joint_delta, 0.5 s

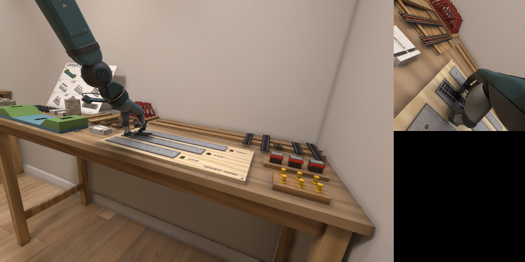R joints 65 49 104 -14 -19, 321 -541 18, -14 -17 -98, 65 -76 3, 14, tips 16 26 107, 18 66 108, 7 45 65. Torso joints 643. Base. Camera -320 -470 226, 87 -41 -27, -41 -91 8

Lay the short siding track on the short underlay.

R499501498503506486t501502498i500496499m500500500 B500500500
